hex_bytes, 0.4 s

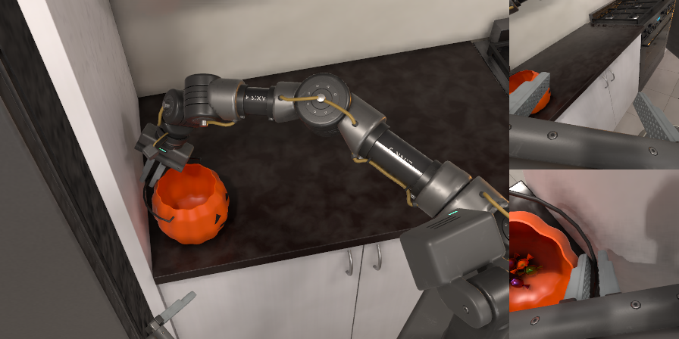R -301 1026 840, -50 85 -17, -85 -45 28, 12. L -124 889 417, 57 29 76, 64 42 -64, 110. Camera 1160, -5 77 64, 100 7 0

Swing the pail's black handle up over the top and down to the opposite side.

800800800800800800F3F800800800800800800000
